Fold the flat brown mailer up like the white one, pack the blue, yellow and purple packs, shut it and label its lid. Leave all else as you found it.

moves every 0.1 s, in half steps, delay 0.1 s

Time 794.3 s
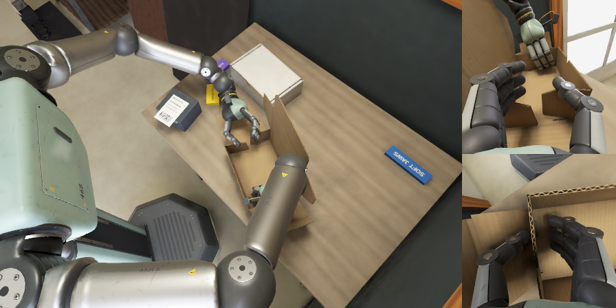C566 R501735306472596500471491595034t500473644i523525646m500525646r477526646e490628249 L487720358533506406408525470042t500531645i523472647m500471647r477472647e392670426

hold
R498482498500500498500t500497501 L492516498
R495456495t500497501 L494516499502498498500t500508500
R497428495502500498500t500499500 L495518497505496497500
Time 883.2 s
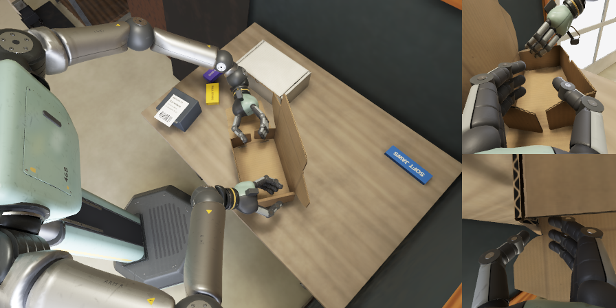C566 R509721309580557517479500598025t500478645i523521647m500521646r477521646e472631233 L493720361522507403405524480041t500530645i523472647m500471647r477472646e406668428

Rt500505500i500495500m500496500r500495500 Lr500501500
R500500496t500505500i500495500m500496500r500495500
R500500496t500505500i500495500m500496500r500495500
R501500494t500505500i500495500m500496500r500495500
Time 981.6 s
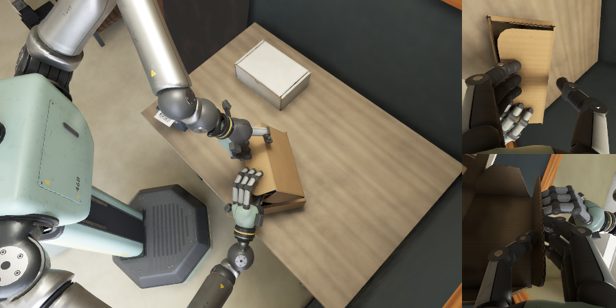C566 R494699319521463591428431489000t500490644i523512647m500505647r477500644e447672210 L496691338550587507586450513054t500537645i523465647m500465647r477465646e435586389

hold
hold
R500500502t500512494i500489495m500493497r500498499 L500504502
R504502504t500501500i500499500m500499500r500499500 L504508502500498500500
R506504504t500499500i500501500m500501500r500501500 L506512504i500499500
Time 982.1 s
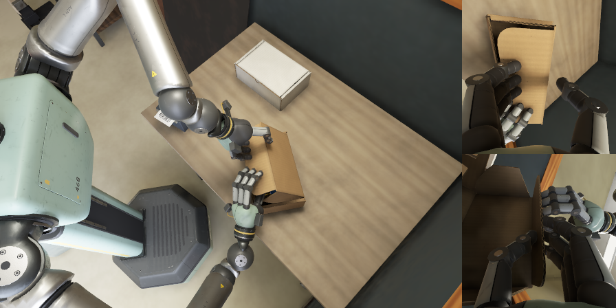C566 R495699319521463591428431489000t500489644i523511647m500505647r477500644e447673210 L497691338549587508585450514054t500537645i523465647m500465647r477465646e436587388

R506504504 L506514504500498500500
Rt500500499i500502500m500501499r500501499 L506514504
R500498502t500500499i500502500m500502500 L506514504500498500500i500498500
R498498500t500496499i500505500m500506500r500505500 L504512504
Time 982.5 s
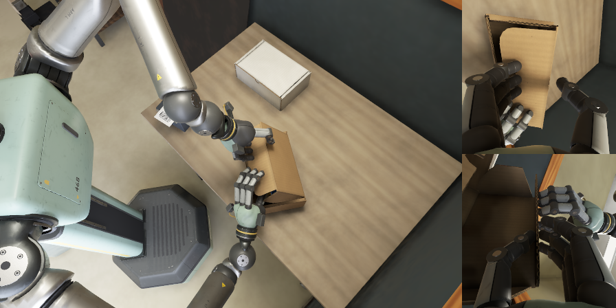C566 R496701320521464591428432489004t500485645i523513647m500507646r477502644e447674211 L498694338549587509586451514054t500537645i523466646m500465646r477465646e437588388

R496498494t500493499i500508499m500512500r500514501 L502508504500498498500i500497500m500498500
R492506472t500490499i500508500m500512500r500517502 Li500499500
R486518448t500491499i500505500
R484528430t500493499i500502500 L498502502m500498501
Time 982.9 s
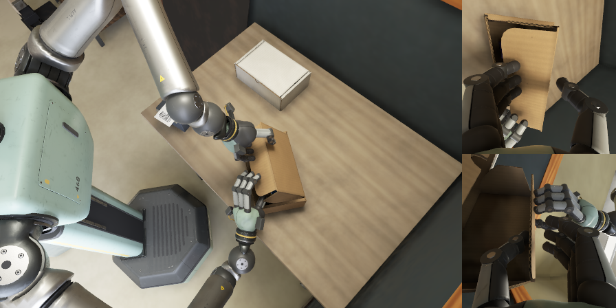C566 R494702314521463591428432489024t500477644i523520647m500518647r477516646e444674208 L499694338549587509585450515055t500537645i523464646m500464646r477465646e438589387

R483530422498500500500r500504501 Lr500499501
R487526418488496506500t500497500e476478456
R495518418476494514500t500502501e482440442 Lm500501500
R510502432462492522500t500504501e477408430
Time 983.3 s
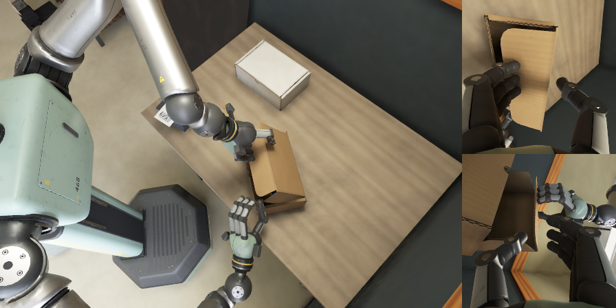C566 R492708296521473594432427494030t500472644i523521647m500520647r477520646e439669198 L499695338549587509585450515056t500537645i523464646m500463647r477464647e438589387

R520492446450490528500t500506501e465388424
R522486452446488530500e462392436 Lr500501501
R522488452446488530500e474404460
R526490454444490530500e486416478 Lm500501500
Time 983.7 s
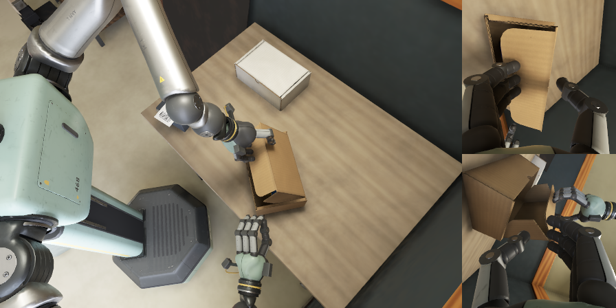C566 R497707284515513598449416519025t500478645i523521647m500520647r477520647e431646184 L498694338549587509585450515055t500537645i523464646m500464647r477464647e438589388

R536490458442490530500e506438498 Lr500501500
R562502478446494526500
R592516501452498518500
R612524527464502506500
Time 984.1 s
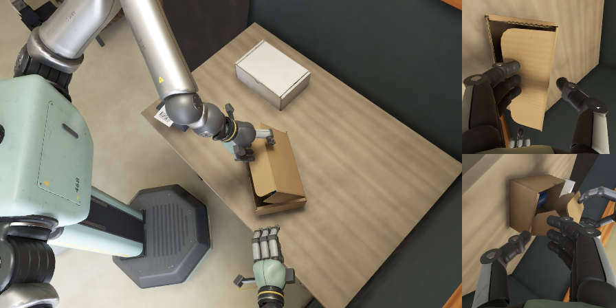C566 R511709278505551586463421549024t500478645i523521647m500520647r477520647e439634190 L498694338549587509585450515055t500537645i523464646m500464647r477464647e438589388

R614532543476504498500
R612536547480506494500 Lr500502500
R610536551482508492500
R606538559484508492500 Lr500502499
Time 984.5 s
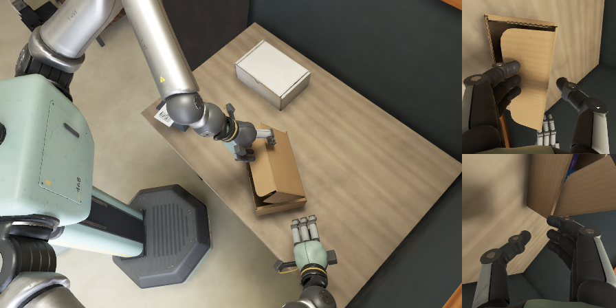C566 R536716287510564576463431562024t500478645i523521647m500520647r477520647e457636211 L499695338549587509585450515055t500537645i523464646m500464647r477463647e438589388

R593540567486506494500 Lr500503499
R555538582490504496500
R517534592494504496500
R493530594
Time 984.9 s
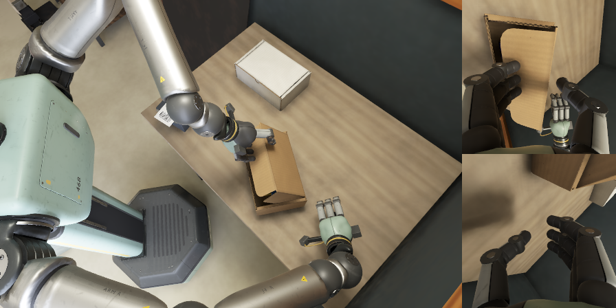C566 R550723301513569571464437568024t500478645i523521647m500520647r477520647e465642230 L499695338549587509585450515055t500537645i523464646m500464647r477465646e438589387

R479526586498500500500
R468518562498500508500e504506538
R462510532496500516500 Lm500501500
R464506512496500520500
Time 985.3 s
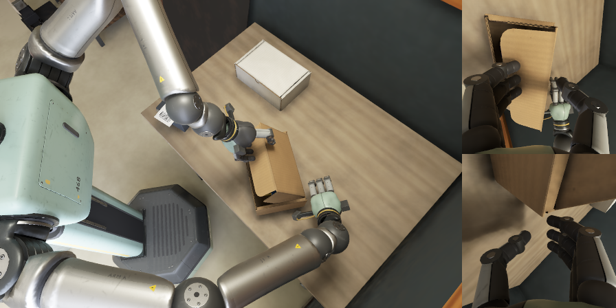C566 R544728317510571569468436570024t500478645i523521647m500520647r477520647e467644240 L498694338549587509585450515055t500537645i523464646m500464647r477465646e438589387

R470502502498500518500 Lr500501501
R482500500498500510500 L500500502
Lr500500501
R496498502
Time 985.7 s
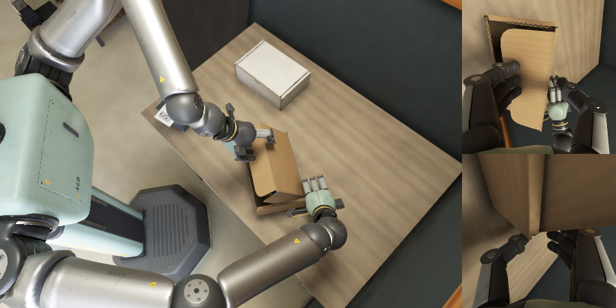C566 R541729317504573569473435571024t500478645i523521647m500520647r477520647e468644241 L499694338549587509585450515054t500537645i523464646m500465647r477465647e438589387

hold
L500504502
L502520502
L504538502500498500500
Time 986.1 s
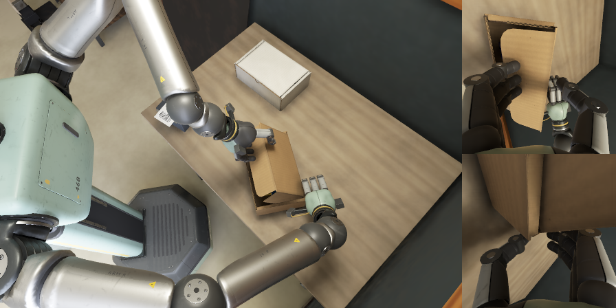C566 R540729317504573568473435571024t500478645i523521647m500520647r477520647e468643241 L499696338549587509585450515054t500537645i523464646m500465647r477465647e438590387

L500548500
L492550498500498498500
L486548498500498500500r500499500e518526484
L484544498500500502500m500499500r500499500
